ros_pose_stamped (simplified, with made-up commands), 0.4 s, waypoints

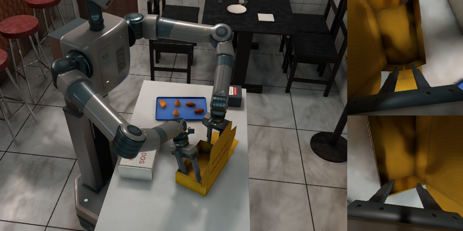R 608 -113 75, 42 -18 -89, 88 -16 45, 81. L 607 121 85, 0 -1 -100, -100 2 0, 47. Base. Camera 1053 -1013 1371, -38 63 -67, 85 52 0
right_pose: {position: {x: 0.6084, y: -0.1131, z: 0.0746}, orientation: {x: 0.754, y: 0.613, z: 0.111, w: 0.207}}
right_gripper: {position: 0.0811}
left_pose: {position: {x: 0.6071, y: 0.1208, z: 0.0850}, orientation: {x: 0.700, y: -0.714, z: 0.002, w: 0.003}}
left_gripper: {position: 0.0469}
base: {forward: 0.0000, left: 0.0000, turn_left: 0.000}

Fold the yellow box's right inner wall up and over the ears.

right_pose: {position: {x: 0.6090, y: -0.1195, z: 0.0501}, orientation: {x: 0.754, y: 0.619, z: 0.096, w: 0.200}}
right_gripper: {position: 0.0799}
left_pose: {position: {x: 0.6059, y: 0.1230, z: 0.0729}, orientation: {x: 0.699, y: -0.715, z: -0.002, w: 0.001}}
left_gripper: {position: 0.0467}
base: {forward: 0.0002, left: 0.0000, turn_left: 0.000}
